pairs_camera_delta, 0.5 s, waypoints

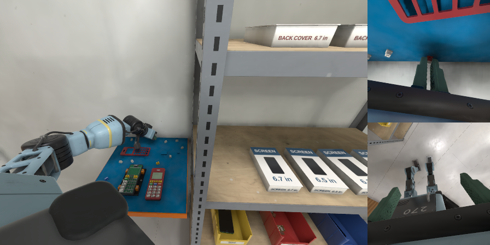R 223 180 67, 0 86 52, 78 32 -54, 110. L -177 87 866, 28 37 88, -88 -26 39, 8. Base. Head 39 32. Camera 546, 0 -85 -52

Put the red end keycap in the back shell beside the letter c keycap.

R: position x=+0 y=+0 z=+0 rotation rx=+0.4 ry=+0.0 rz=+0.1 | L: position x=-6 y=-9 z=-65 rotation rx=+0.1 ry=+9.4 rz=+5.8 grip=-3 | base forward=+0 left=+0 turn_left=+0.0
